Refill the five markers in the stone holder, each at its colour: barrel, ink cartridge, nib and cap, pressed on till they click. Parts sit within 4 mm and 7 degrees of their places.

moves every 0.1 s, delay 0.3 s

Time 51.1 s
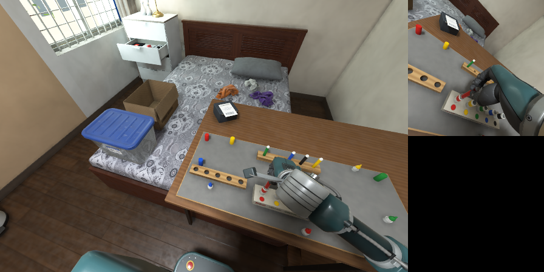C549 R555623309506599508538490592001t516539623i524552624m506557625r490543556l478542550e608600234

R499500499m500490496
R499495499
R499490499t498515494m500489495
R498486499m499487494
R498486499
R498488499
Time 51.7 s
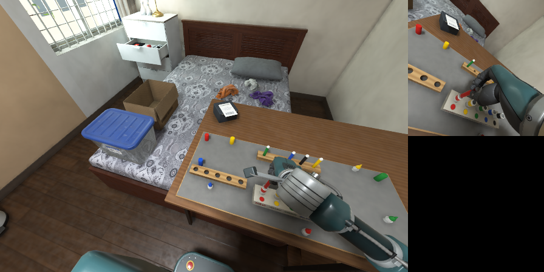C549 R555622308506600508538491592001t516539623i523552624m506558626r490543556l478542550e608599234

R499493499
R499497499
hold
hold
R501502502500500498500
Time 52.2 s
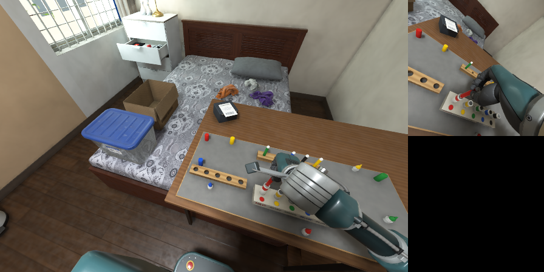C549 R555616308506600508537491592001t515539623i523552624m505558625r490543556l478542550e608598237

R503505503500500497500
R503506503500500497500
R503506503501500497500
hold
Rm500486493
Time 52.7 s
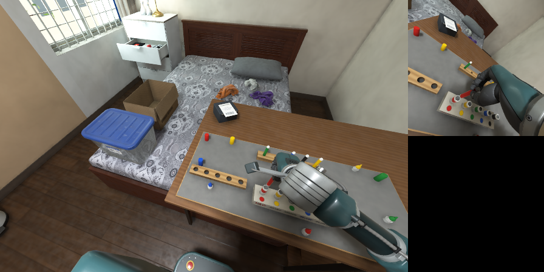C549 R557618309508599508537490592001t515539623i523552624m505558625r490543556l478542550e608598237

hold
hold
R496502497499500500500
R493504495
R492504495
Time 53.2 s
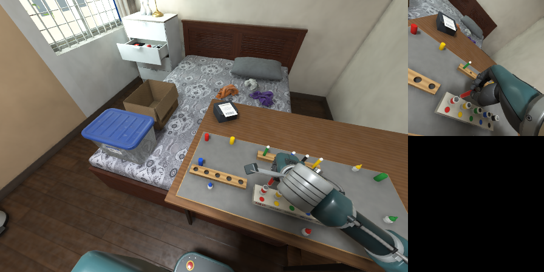C549 R558619310510599508537488592001t515539623i523552624m505558625r490543556l478542550e608598236

R494504497
R496505498
R498506499
R498508499
R499509499t498515495i499496499
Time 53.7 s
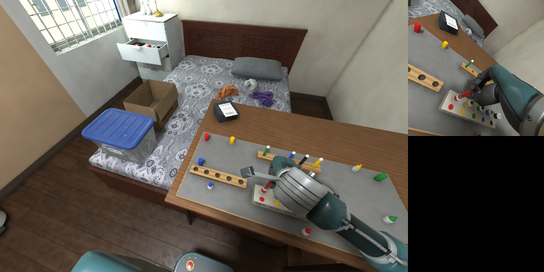C549 R555621308510599508537489592001t515539623i523552624m505558625r490543556l478542550e607600237

R499513499499500500500
R499515499
hold
R499507499
hold
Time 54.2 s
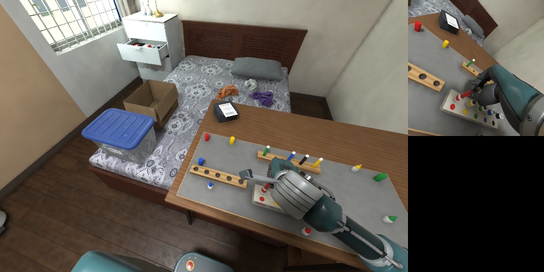C549 R555624308510599508537489592001t515539624i523552624m505558625r490543556l478542550e607601236

hold
R499514499
R499522499
R499527498e501502489
R500528498
R500529498
